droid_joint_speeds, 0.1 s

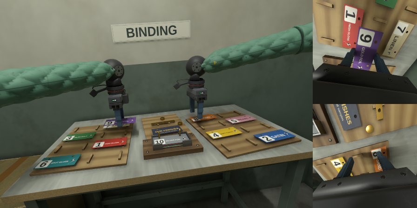R joints 119 48 -118 110 -74 78 -23, 731 -240 72, 0 0 -100, 98 -20 0, 69. L joints 100 35 -93 98 98 -91 -43, 799 93 85, 0 0 -100, 96 -28 0, 55. Torso joints 454. Camera 201 147 331, 89 -33 -30, -37 -93 -7

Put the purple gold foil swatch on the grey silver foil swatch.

[-0.02, 0.13, -0.09, -0.19, -0.04, 0.00, -0.31, 0.37, 0.06, -0.14, 0.05, 0.32, 0.08, 0.00, 0.46, 0.52, -0.013]
